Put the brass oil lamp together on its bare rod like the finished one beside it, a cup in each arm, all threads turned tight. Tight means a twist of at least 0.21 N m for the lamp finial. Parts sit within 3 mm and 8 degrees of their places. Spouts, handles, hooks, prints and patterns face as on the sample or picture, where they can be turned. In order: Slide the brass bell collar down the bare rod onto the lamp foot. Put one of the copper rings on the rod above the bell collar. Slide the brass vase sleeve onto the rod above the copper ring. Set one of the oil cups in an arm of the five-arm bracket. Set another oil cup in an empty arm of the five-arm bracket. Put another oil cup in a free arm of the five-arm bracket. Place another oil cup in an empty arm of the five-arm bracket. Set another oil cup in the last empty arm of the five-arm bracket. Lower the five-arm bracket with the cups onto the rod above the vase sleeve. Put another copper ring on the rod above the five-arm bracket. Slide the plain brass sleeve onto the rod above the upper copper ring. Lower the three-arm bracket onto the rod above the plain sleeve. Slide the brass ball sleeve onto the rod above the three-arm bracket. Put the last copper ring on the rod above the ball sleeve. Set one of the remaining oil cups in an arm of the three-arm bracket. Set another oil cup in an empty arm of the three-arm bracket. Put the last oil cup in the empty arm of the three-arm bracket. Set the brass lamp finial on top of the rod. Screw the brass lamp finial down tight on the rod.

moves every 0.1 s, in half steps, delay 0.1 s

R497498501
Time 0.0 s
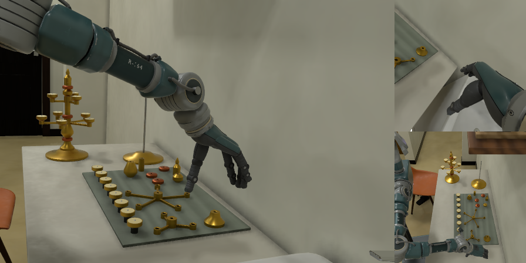C512 R517572462499600500584501554096t515488623i521606624m504606625r487607622l472604602e438494398

B500503502
B501510506
B503520512
B505531518
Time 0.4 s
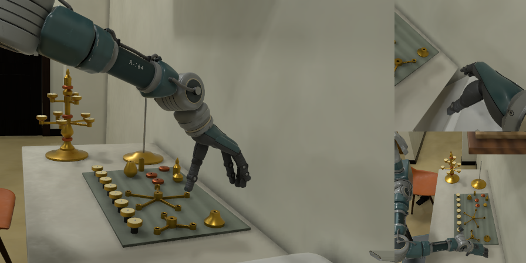C512 R516572467499600500583501555096t515488623i521606624m504606625r487607622l472604602e438494403

B506540524
B506548529
B506555533
B507560535
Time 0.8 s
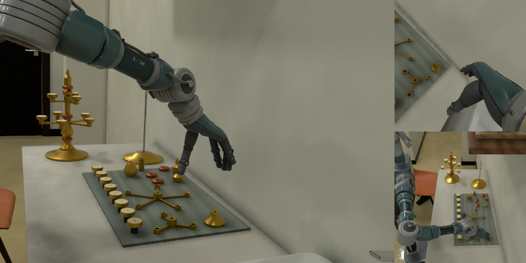C512 R509572500499600500578501562096t515488623i521606624m504606625r487607622l472604602e437494429

B507564538
B508566540
B508567540
B507566539
